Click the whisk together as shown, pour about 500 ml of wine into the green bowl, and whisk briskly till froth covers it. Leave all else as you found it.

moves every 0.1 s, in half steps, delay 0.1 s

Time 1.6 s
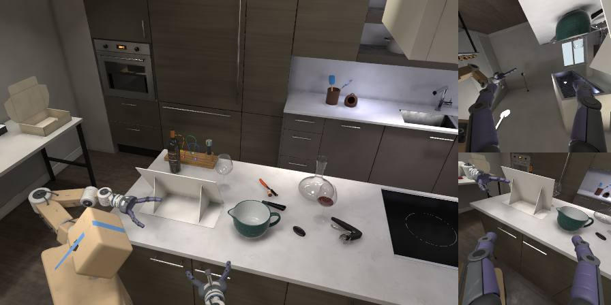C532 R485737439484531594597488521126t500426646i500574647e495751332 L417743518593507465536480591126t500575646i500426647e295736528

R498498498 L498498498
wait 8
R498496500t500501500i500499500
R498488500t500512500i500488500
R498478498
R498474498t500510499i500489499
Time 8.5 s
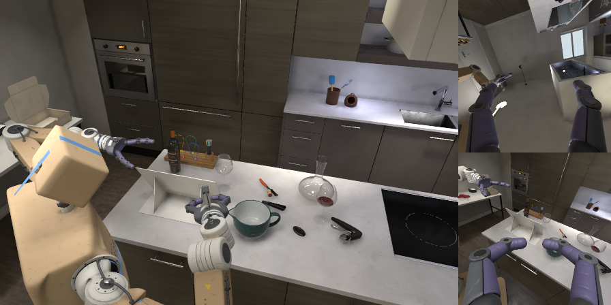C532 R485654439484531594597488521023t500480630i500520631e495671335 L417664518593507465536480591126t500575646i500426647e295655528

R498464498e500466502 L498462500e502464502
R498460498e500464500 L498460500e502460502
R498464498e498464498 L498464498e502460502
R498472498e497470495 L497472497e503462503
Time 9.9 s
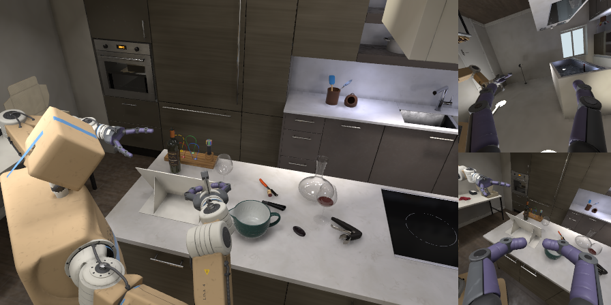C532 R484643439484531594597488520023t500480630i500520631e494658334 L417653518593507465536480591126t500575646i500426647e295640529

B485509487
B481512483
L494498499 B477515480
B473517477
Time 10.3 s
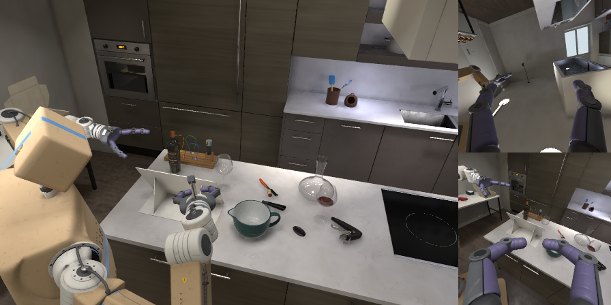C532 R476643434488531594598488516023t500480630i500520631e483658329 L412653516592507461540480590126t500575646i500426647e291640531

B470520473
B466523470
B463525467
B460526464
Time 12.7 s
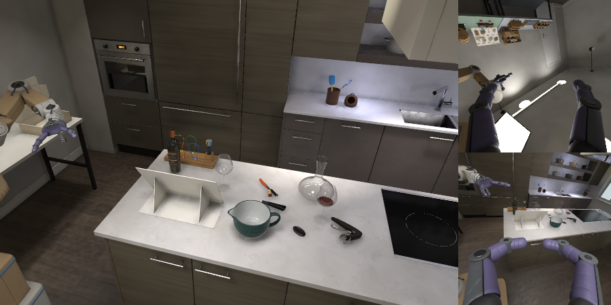C532 R325643413556531576582488444023t500480630i500520631e260659332 L335653517539507408591480537126t500575646i500426647e259641610

B464524468
B469521472
B472519475
B475516478
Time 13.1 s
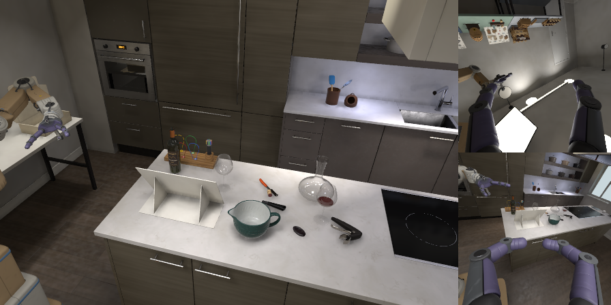C532 R307643419563531571577488437023t500480630i500520631e234659344 L327653522531507405594480529126t500575646i500426647e260641622

B479513481
B484510486
B488508489
B492505493
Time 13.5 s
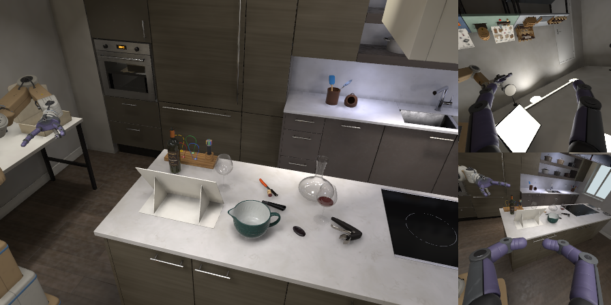C532 R297643423567531568573488433023t500480630i500520631e219658353 L322653524526507404595480524126t500575646i500426647e260641628

hold
B499502499
B500503500
B499505500
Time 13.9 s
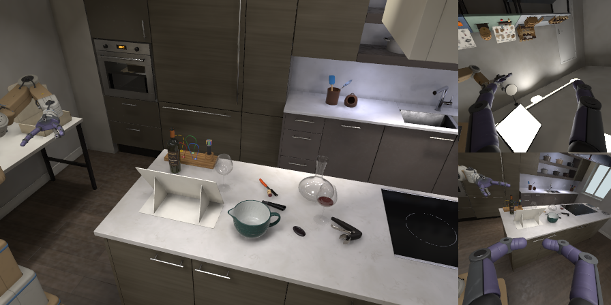C532 R296643423567531567573488432023t500480630i500520631e215658355 L322653525525507403595480523126t500575646i500426647e260641630

B499507499
B498509498
B497512498
B497514498
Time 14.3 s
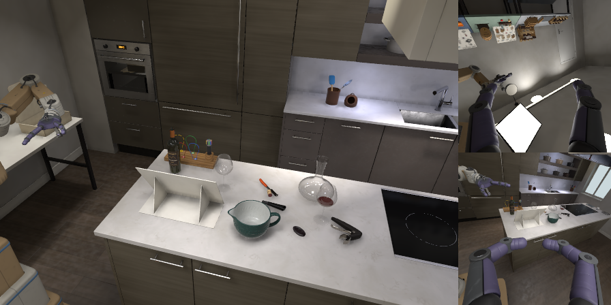C532 R296643427568531567572488432023t500480630i500520631e215658358 L322653528525507403595480523126t500575646i500426647e261640633

B497516497
B496518497
B495521496
B494523496
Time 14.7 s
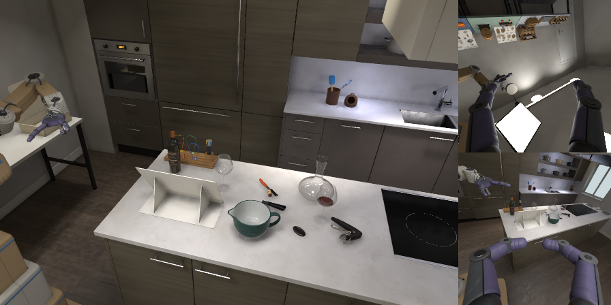C532 R296643433568531566572488432023t500480630i500520631e215658365 L324653534524507403596480522126t500575646i500426647e263640639

B494525496
B494527495
B493530495
B493532495
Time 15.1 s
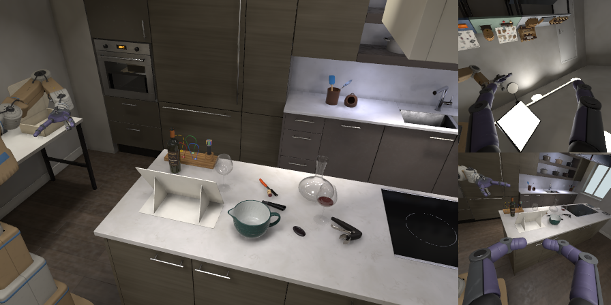C532 R297643444569531565571488430023t500480630i500520631e215658376 L325653544522507403596480521126t500575646i500426647e266640650

B493533494
B492535494
B491537494
B491539493
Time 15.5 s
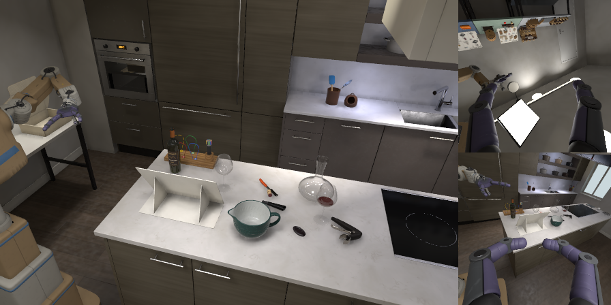C532 R298643457570531564570488429023t500480630i500520631e215658391 L328653557521507402596480519126t500575646i500426647e271640663

B490541492
B490543492
B490545493
B490546492
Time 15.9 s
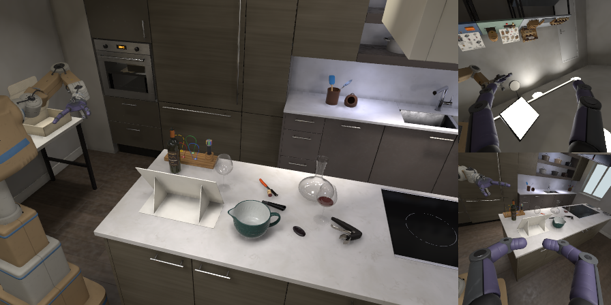C532 R299643474572531562568488428023t500480630i500520631e214658409 L332653573519507402597480517126t500575646i500426647e276640680

B489547492
B489549492
B489550491
B488551491
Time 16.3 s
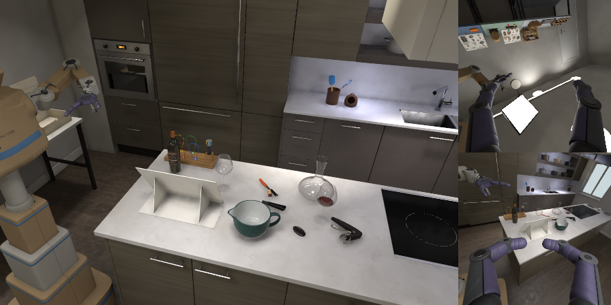C532 R302643493573531561566488426023t500480630i500520631e215658430 L336653591516507402597480515126t500575646i500426647e284640699

B488553491
B488554491
B487555491
B487555490
